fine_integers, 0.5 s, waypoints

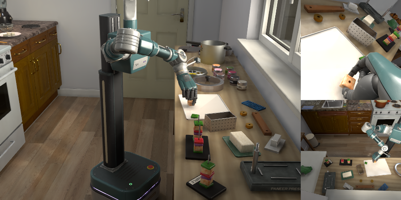R 502 -108 894, 6 9 -99, 82 -57 0, 13, tips 15 27 124, 15 66 125, 7 44 66, -10 41 58, -21 41 53. Base. Camera 1142 -1424 1500, -51 77 -38, 83 56 1
50232,-10827,89423,-27333,-14314,-1413,1333,1488,2679,12412,1540,6608,12542,655,4417,6567,-952,4082,5798,-2144,4061,5304,0,0,0

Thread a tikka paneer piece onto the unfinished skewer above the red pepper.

52317,-14417,97195,-27905,-13339,-1383,29,1620,3617,12217,1654,5671,12311,658,4520,6233,-1016,4344,5556,-2136,4124,5156,-2,-7,0
